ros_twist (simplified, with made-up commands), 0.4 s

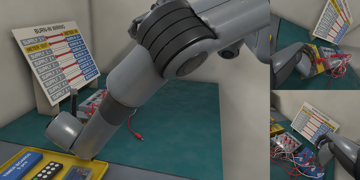R 535 -273 260, 8 18 -98, 98 17 11, 7, tips 18 30 108, 25 63 109, 6 44 75, -13 40 67. L 597 129 68, -29 -91 -30, -94 22 27, 0, tips 15 -36 107, 25 -55 109, 6 -45 63, -14 -43 56. Base. Camera 252 762 424, 26 -90 -35, -96 -28 0

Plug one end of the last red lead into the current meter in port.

right_twist: {linear: {x: 0.000, y: 0.000, z: 0.000}, angular: {x: 0.00, y: 0.00, z: 0.00}}
right_gripper: {position: 0.007}
right_thumb: {thumb_x: 0.000, thumb_y: 0.000, thumb_z: 0.000}
right_index: {index_x: 0.000, index_y: 0.000, index_z: 0.000}
right_middle: {middle_x: 0.000, middle_y: 0.000, middle_z: 0.000}
right_ring: {ring_x: 0.000, ring_y: 0.000, ring_z: 0.000}
left_twist: {linear: {x: 0.002, y: 0.002, z: 0.011}, angular: {x: 0.24, y: -0.24, z: 0.00}}
left_gripper: {position: 0.001}
left_thumb: {thumb_x: -0.015, thumb_y: 0.045, thumb_z: 0.022}
left_index: {index_x: 0.003, index_y: -0.046, index_z: 0.036}
left_middle: {middle_x: 0.000, middle_y: 0.000, middle_z: 0.000}
left_ring: {ring_x: 0.000, ring_y: 0.000, ring_z: 0.000}
cmd_vel: {linear: {x: 0.000, y: 0.000}, angular: {z: 0.000}}
